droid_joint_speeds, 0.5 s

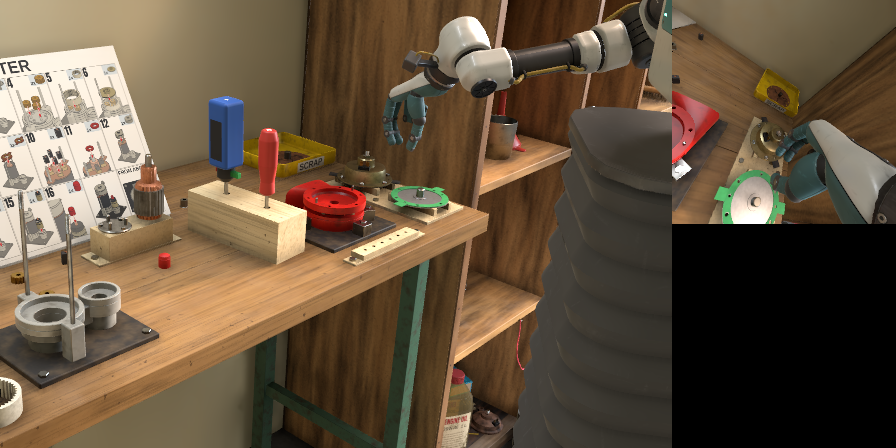R joints -24 60 113 17 -65 76, 363 -502 115, 0 0 -100, 71 -70 0, 25, tips 15 27 124, 24 67 125, 6 67 126, -10 40 66, -21 39 59. Torso joints 452. Base. Camera 335 988 557, 9 -92 -38, -99 -12 7

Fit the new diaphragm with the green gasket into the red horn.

[-0.20, -0.24, -0.04, -0.29, 0.17, 0.01, 0.74, 0.000, 0.000, 0.000, 0.000, 0.000, 0.000, 0.000, 0.000, 0.000, 0.000, 0.000, 0.000, 0.000, 0.000, 0.000, 0.000, 0.000, 0.000, 0.000]
